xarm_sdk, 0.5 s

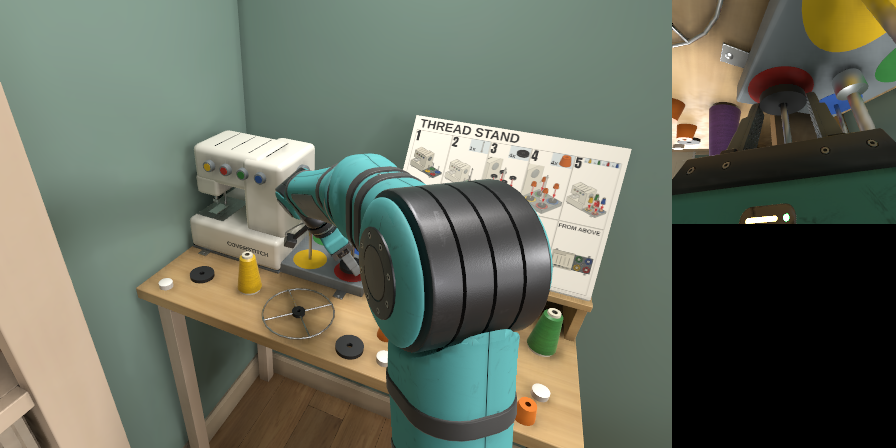R 424 -619 58, -40 -35 -85, 67 -75 0, 55. Base. Camera 164 133 632, 32 -80 -51, -92 -39 4
arm.set_servo_cartesian([423.6, -619.4, 57.9, -179.9, 32.1, 41.8])
arm.set_gripper_position(427)
base.move(0.0, 0.0, 0.0)

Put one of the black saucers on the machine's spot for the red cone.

arm.set_servo_cartesian([423.5, -619.9, 57.4, -179.8, 32.1, 41.8])
arm.set_gripper_position(543)
base.move(0.2, 0.1, 0.0)
